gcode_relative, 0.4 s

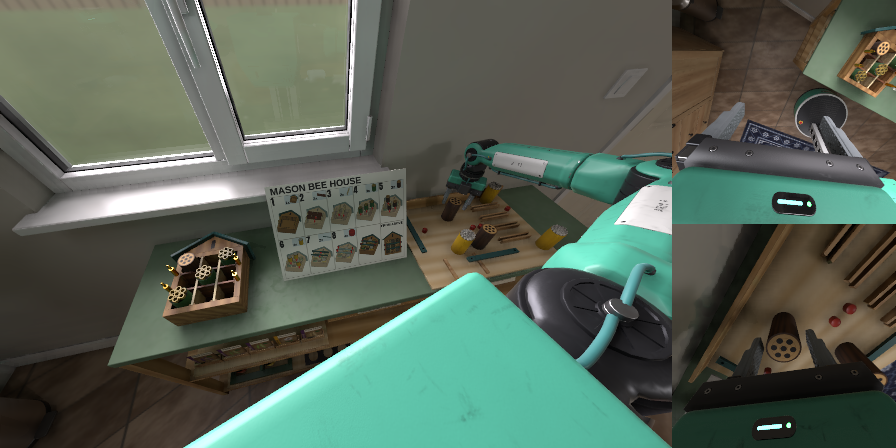R 454 -721 89, 0 0 -100, -84 -54 0, 62. L 491 505 443, 0 0 -100, 0 -100 0, 110. Base. Head -28 48. Camera 123 -38 656, 59 -32 -74, -48 -88 0

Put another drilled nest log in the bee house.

T1 G91 G1 X0.1 Y0.1 Z-0.4 A-0.1 B-0.2 C0.4 S37.5
